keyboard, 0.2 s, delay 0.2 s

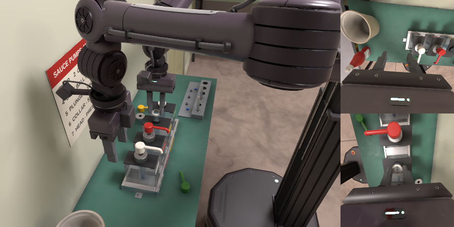R -45 540 682, -4 98 -18, -98 0 20, 26. L -117 441 422, 0 100 0, 22 0 98, 51. Base. Camera 1434, 0 63 77, 100 0 0

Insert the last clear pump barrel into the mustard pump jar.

R> f6 x26
